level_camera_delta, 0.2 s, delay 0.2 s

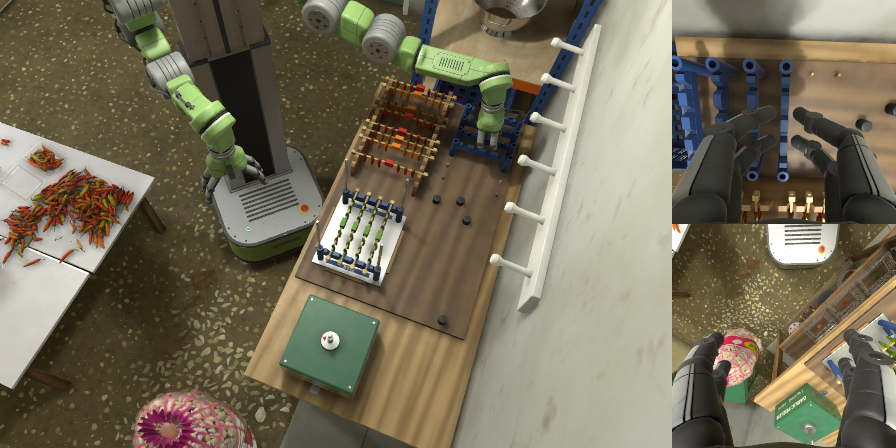R -268 1118 689, 0 100 0, 92 0 38, 126, tips 18 -74 147, 18 74 147, -18 74 147, -18 -74 147. L 453 1246 917, 19 98 -7, -36 0 -93, 18, tips 18 17 147, 18 -17 147, -18 -16 146, -18 16 146. Base. Camera 1373, -1 89 46, 100 1 0

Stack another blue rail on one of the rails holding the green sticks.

R501500500500500500500 L500513499500500500499i500501500m500500500r500500500 B500500500
